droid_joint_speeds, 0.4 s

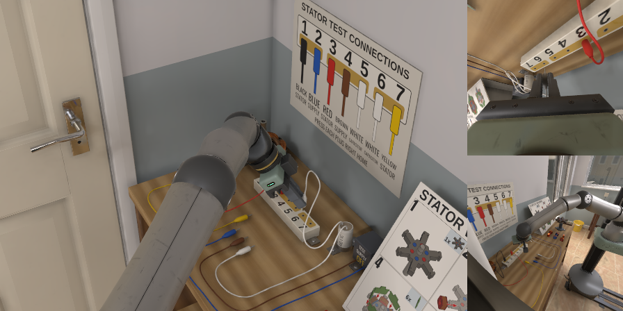R joints 56 66 23 54 118 -68 -75, 447 -608 895, -33 -48 -81, 82 -57 1, 10. Torso joints 527. Camera -467 28 1859, 71 -37 -60, -47 -88 -2

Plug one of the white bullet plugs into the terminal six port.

[-0.01, 0.03, 0.00, -0.02, -0.01, 0.00, 0.00, 1.00, 0.000]
